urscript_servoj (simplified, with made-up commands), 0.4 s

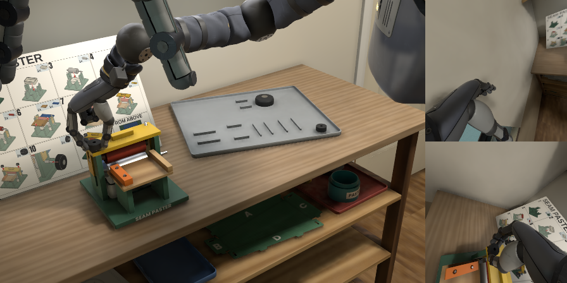R joints 52 23 -62 83 29 -69 47, 638 -86 152, 0 0 -100, 99 12 0, 19, tips 14 28 124, 24 62 125, 6 63 125, -10 40 59, -21 40 54. L joints 10 83 36 112 88 -101 18, 398 463 514, 0 0 -100, -100 0 0, 96, tips 15 12 123, 21 -106 124, 4 -106 125, -13 -107 122, -28 -104 102. Torso joints 810. Base. Camera 282 738 619, 12 -87 -48, -99 -12 -4
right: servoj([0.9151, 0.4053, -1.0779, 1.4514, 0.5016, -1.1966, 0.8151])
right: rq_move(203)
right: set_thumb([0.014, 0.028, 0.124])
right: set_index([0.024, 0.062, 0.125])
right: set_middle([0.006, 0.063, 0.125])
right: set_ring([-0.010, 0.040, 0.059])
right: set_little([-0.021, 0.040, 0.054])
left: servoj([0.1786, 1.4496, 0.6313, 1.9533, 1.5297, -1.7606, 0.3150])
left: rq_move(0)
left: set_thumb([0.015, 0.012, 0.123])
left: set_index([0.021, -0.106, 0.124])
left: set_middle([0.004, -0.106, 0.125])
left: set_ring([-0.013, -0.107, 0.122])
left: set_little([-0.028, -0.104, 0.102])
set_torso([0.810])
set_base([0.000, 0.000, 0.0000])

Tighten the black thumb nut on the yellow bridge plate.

right: servoj([0.9120, 0.1214, -0.9933, 1.2276, 0.1420, -1.7011, 1.5006])
right: rq_move(242)
right: set_thumb([0.017, 0.043, 0.120])
right: set_index([0.022, 0.055, 0.123])
right: set_middle([0.006, 0.055, 0.121])
right: set_ring([-0.010, 0.042, 0.057])
right: set_little([-0.021, 0.041, 0.051])
